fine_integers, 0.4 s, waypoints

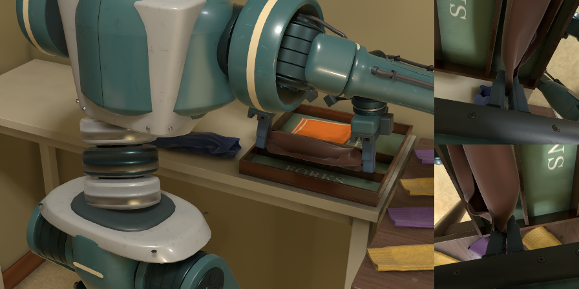R 385 -265 60, 1 -11 -99, 99 12 0, 4. L 361 -30 60, -2 10 -99, -99 -12 1, 7. Base. Camera -775 -621 719, 75 47 -46, 53 -85 1
38545,-26508,5990,20315,22837,-1157,445,36056,-2964,5991,-22968,20467,1329,696,0,0,0

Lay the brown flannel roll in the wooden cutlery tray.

38111,-26940,5350,20310,22840,-1149,451,35616,-3359,5263,-22966,20467,1321,574,1,-4,-3
